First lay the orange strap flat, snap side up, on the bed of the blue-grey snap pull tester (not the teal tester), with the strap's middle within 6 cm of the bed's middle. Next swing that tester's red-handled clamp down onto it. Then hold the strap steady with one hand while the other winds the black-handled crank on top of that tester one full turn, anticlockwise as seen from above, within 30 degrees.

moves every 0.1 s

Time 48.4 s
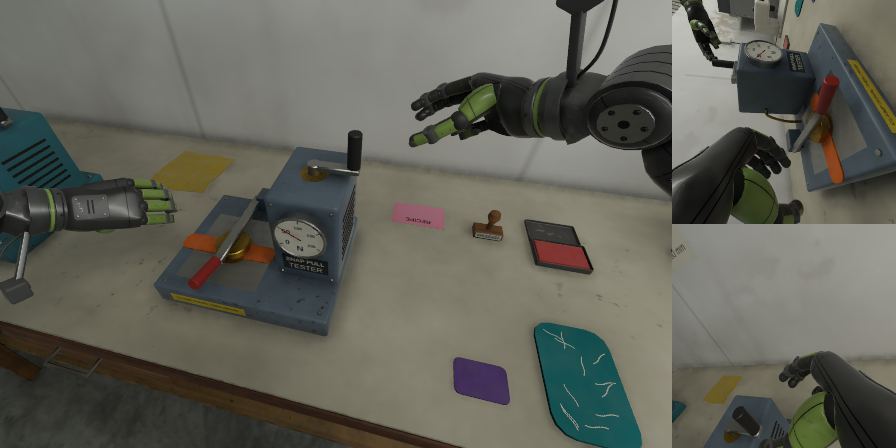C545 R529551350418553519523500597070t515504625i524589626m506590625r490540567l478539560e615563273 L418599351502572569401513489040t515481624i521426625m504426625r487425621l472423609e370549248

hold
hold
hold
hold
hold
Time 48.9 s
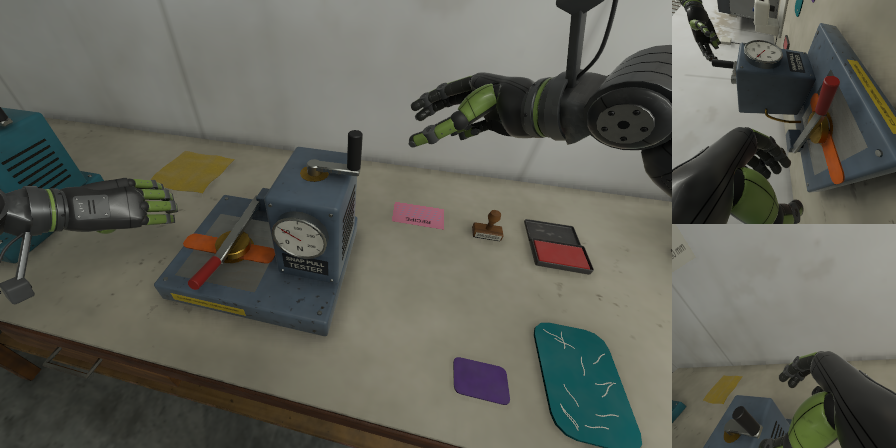C545 R529551350418553519523500597070t515504625i524589626m506590625r490540567l478539560e615563273 L418600351502572569401513489040t515481624i521426625m504426625r487425621l472423609e370549248

hold
hold
hold
hold
hold
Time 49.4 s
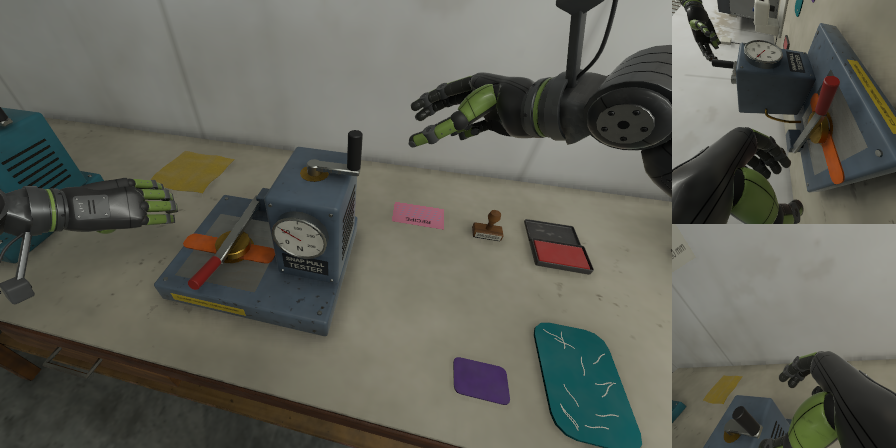C545 R529551350418553519523500597070t515504625i524589626m506590625r490540567l478539560e614563273 L418600351502572569401513489040t515481624i521426625m504426625r487425621l472423609e370549248

done
